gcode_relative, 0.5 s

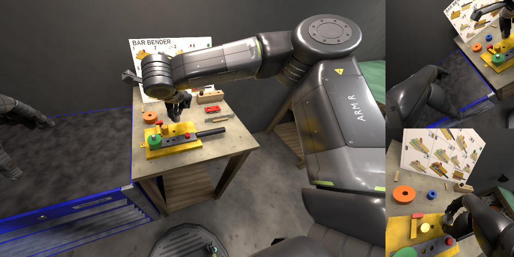R 513 -84 107, 1 0 -100, 82 -58 1, 25, tips 15 24 125, 24 64 126, 7 65 125, -10 43 56, -22 42 51. L 362 219 222, 0 -1 -100, -100 0 0, 96, tips 15 13 123, 21 -106 124, 4 -106 125, -12 -107 121, -28 -103 103. Base. Head -17 40. Camera 137 -24 434, 64 -23 -73, -29 -96 4

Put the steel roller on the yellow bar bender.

T1 G91 G1 X-54.1 Y41.8 Z-25.3 A0.0 B0.0 C0.0 S10.3
T2 G91 G1 X-0.1 Y0.3 Z0.0
